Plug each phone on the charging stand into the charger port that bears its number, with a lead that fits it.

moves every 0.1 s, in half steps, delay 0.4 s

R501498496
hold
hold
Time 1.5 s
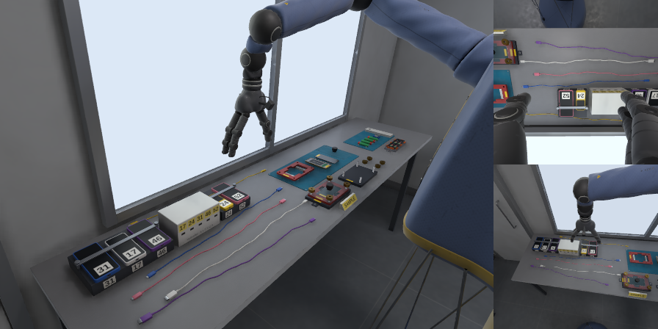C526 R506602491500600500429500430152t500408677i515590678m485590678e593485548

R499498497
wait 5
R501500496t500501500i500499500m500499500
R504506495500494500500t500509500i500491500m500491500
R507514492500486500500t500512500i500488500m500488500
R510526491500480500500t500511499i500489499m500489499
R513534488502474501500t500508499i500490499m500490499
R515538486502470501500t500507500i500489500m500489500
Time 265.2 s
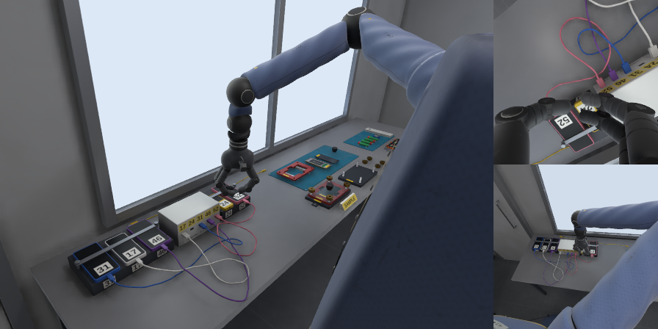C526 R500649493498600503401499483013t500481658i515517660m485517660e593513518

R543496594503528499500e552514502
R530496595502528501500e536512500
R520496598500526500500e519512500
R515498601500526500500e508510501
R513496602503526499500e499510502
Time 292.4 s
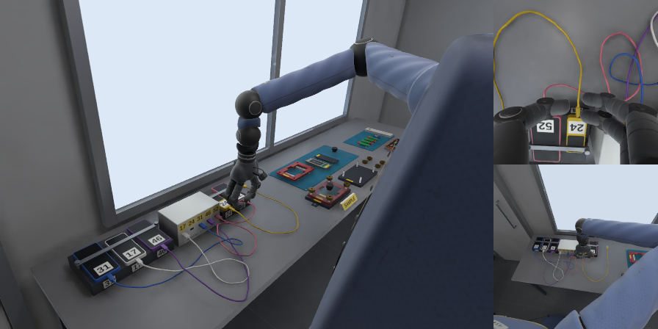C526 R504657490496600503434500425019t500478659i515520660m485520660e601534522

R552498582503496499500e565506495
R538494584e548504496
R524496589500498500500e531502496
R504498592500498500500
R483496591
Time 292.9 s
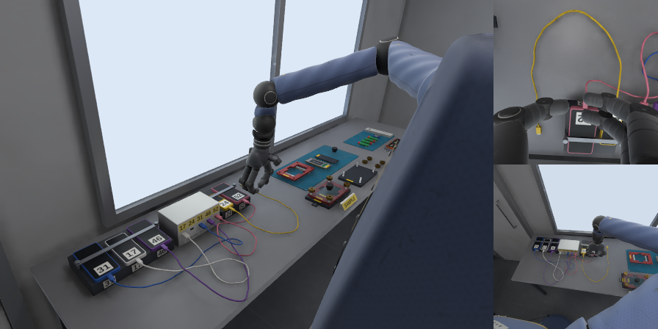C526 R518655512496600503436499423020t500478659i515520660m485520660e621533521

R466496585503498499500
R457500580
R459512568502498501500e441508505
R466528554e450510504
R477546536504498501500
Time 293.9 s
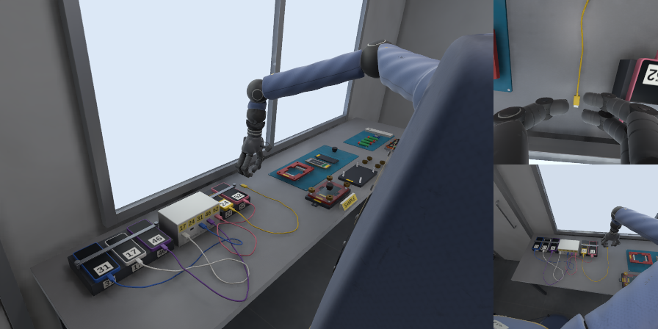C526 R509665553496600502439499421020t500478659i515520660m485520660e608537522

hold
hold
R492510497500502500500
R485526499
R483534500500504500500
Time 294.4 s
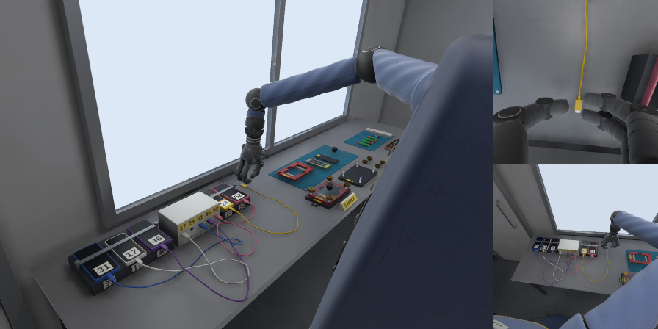C526 R508670553496600503439500421020t500478659i515520660m485520660e607540523

R485532499500504500500
R492526499
R497518497e483508500
Re489506502
R501498498
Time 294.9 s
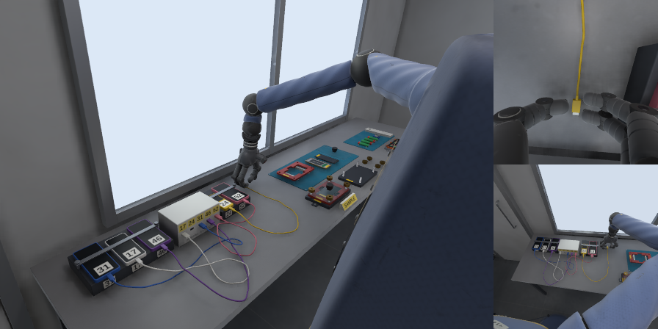C526 R505678554496600502437499423020t500478659i515520660m485520660e602544522

R501498498500502500500
hold
hold
R501498498
R502500501
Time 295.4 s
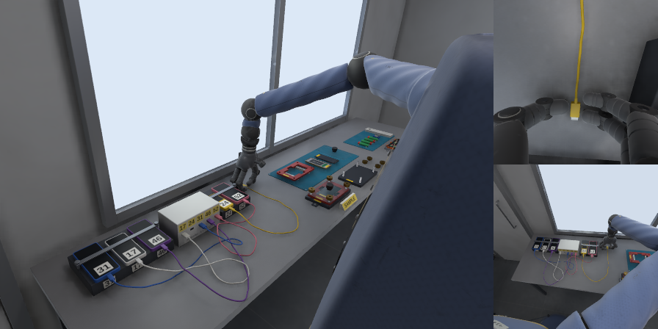C526 R505681554496600502436499423020t500478659i515520660m485520660e600545522

hold
R501498498
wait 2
Rt500507500i500496501m500494500
hold
Ri500495501
Rt500499500i500495500m500500499
Ri500495500
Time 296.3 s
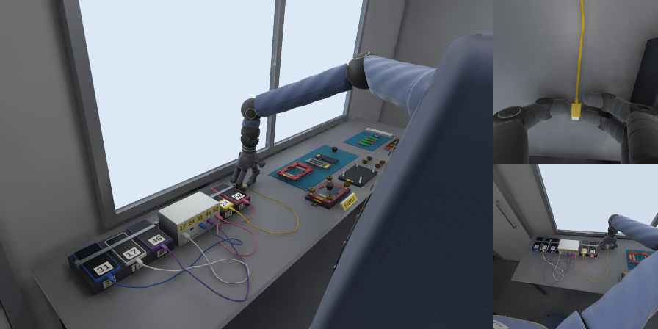C526 R505681554496600502436499423019t500478659i515520660m485520660e600545522

Ri500495500
Ri500495500
Rt500499500i500495500
Ri500495500
Ri500495500
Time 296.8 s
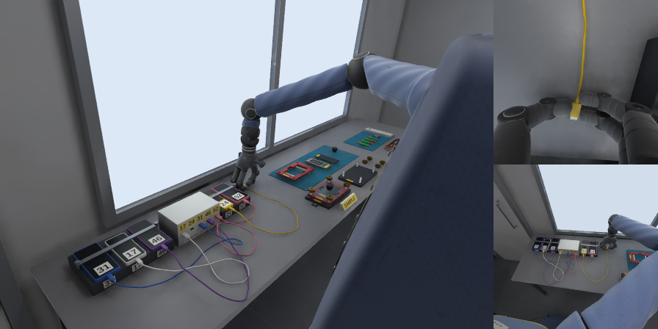C526 R505681554496600502436499423010t500482659i515513660m485517660e600545522

Ri500495500
Ri500495500
Rt500503499i500499499m500499500
Rt500505498i500498498m500497499
R501496498
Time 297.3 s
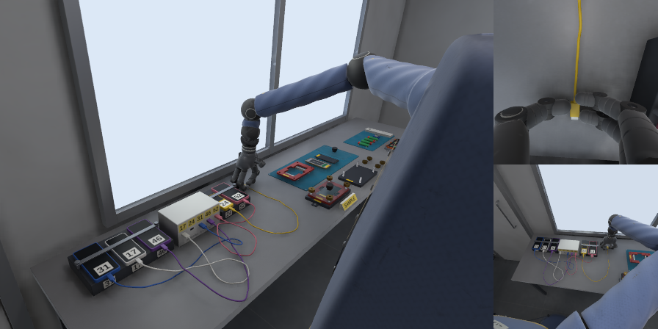C526 R505681554496600502436499423009t500481659i515507660m485517660e600545522

R501490498i500498499
R501482496
R501476496
R499472497t500504498i500497498
R499470497t500505498i500496498m500497499
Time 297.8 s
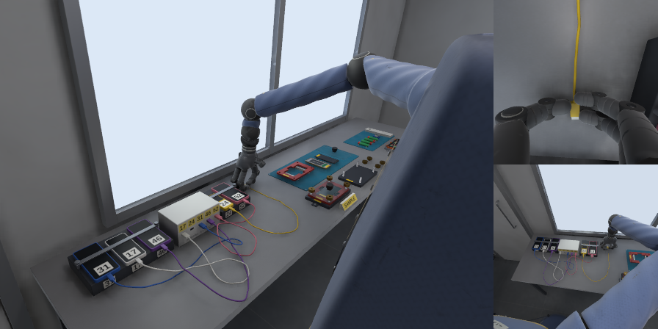C526 R505680554496600502436499423007t500482658i515507660m485516660e600545522

R499476497
R499486497
Rt500505498i500495497m500497499
Rm500497499
hold
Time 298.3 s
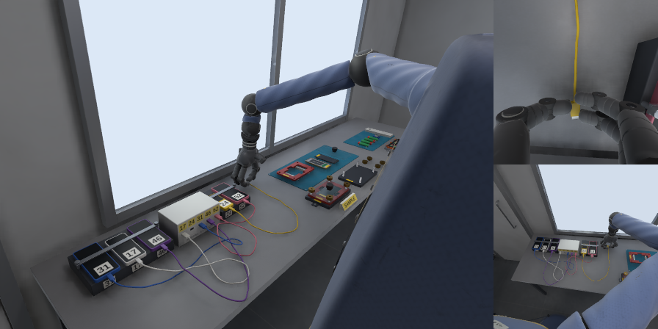C526 R505675554496600503436499423006t500483658i515507661m485516660e602542522

R502488494
R505470491
R508448488e513474500
R512428483
R523418470
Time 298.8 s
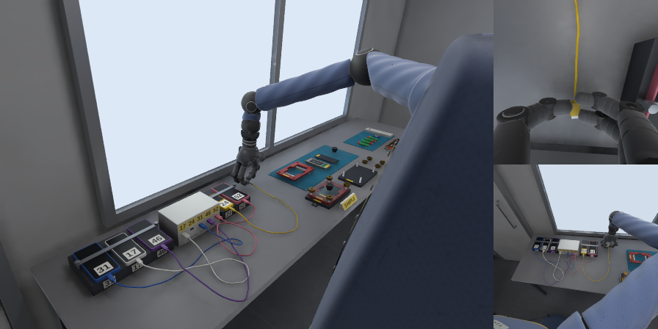C526 R505674554496600502436499423006t500483659i515508661m485515660e602542522

R537426454500500500500
R550442441499500502500
R559466430497502501500
R566486421497502501500e575502491
R566496421e576502489
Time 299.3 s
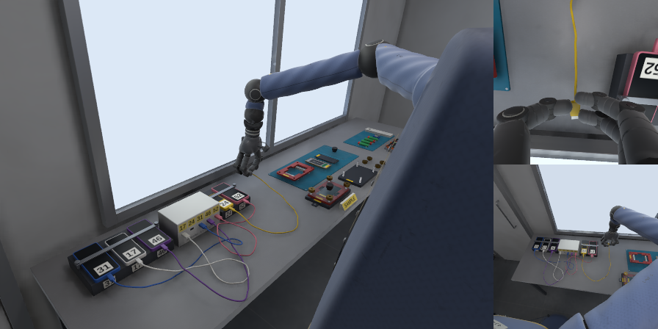C526 R509657549496600503436499423006t500483659i515508661m485515660e614533522

R559498417497502501500e570512489
R546496410497502503500e559512489
R526498403e530504494
R494498402497500501500
R466500405497502501500
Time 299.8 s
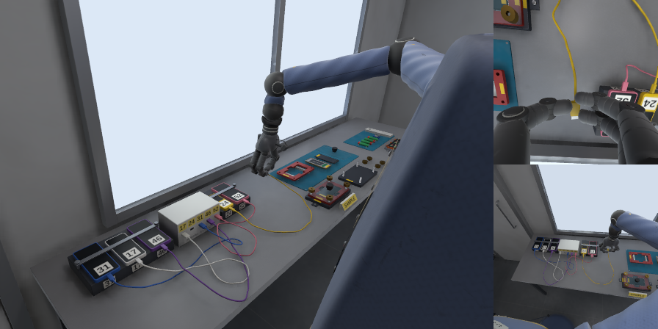C526 R526651529493600503435498424006t500483659i515508661m485515660e635533519

R446500411497502501500
R439498415497502503500e430496511
R438498417e426494510
R439498415499500504500e427500508
R441498416e421504506
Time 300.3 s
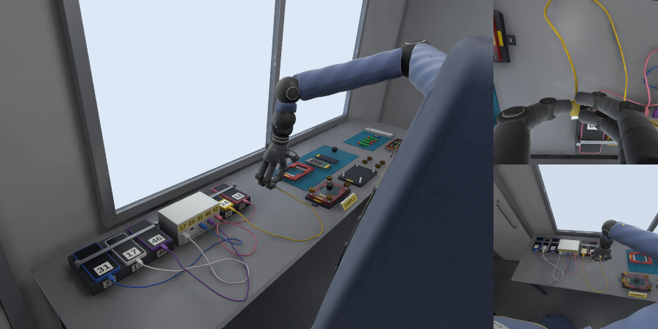C526 R526651503491600502434496425006t500483659i515508661m485515660e631534520

R440494417497500503500e416500502
R438496417497502503500e417502501
R438498417499502504500e413506495
R438498417e413506495
R436496418499500504500e408506489
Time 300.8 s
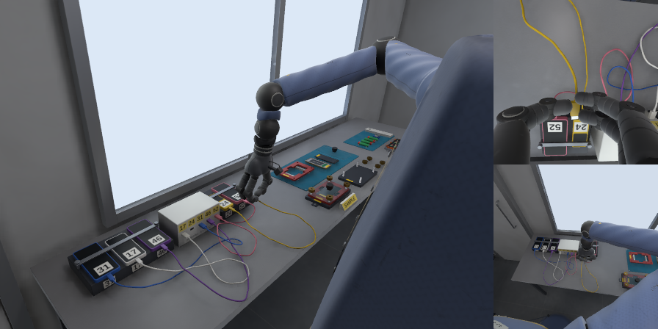C526 R508651481489599501434494426006t500483659i515508661m485515660e607532522

R431496425e413504488
R430502439499502504500e417510483
R426502463e429506484
R439522481
R461546490499500502500
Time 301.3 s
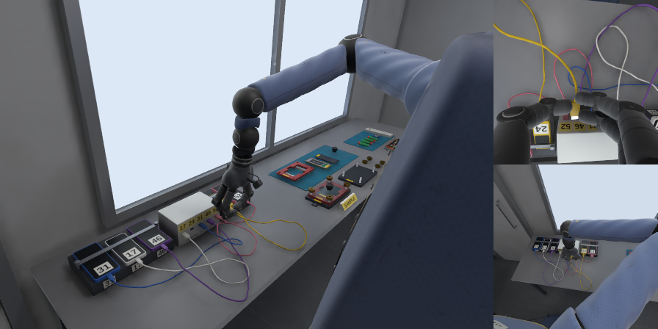C526 R490652459487599501433491426006t500483659i515508661m485515660e579532519

R475562498
R479564505
R480548510499500502500
R478526514e496516501
R483508513
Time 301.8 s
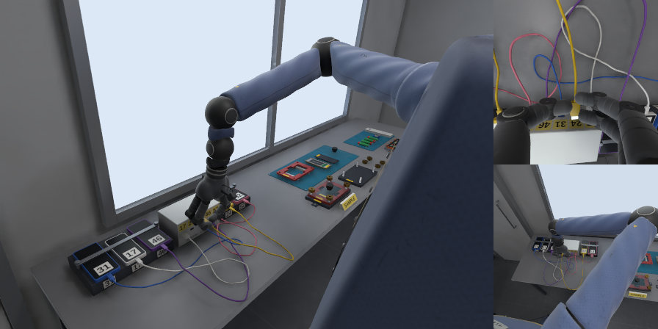C526 R474659452485599500432490427006t500483659i515508661m485515660e564539516

hold
hold
hold
hold
R499498497
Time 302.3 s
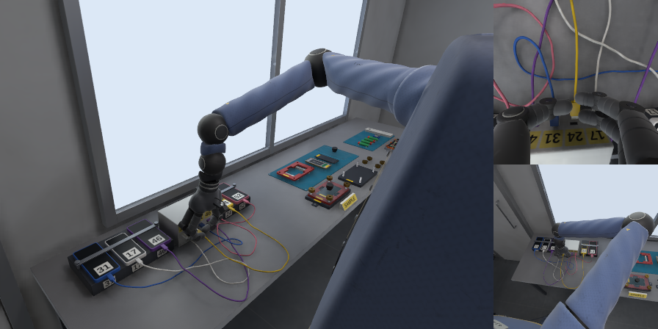C526 R469669455485599500432489427006t500483659i515508661m485515660e561543515

hold
R496498501497498497500
R495498502496496494500
R494498504496496494500
R494498504
R494498504
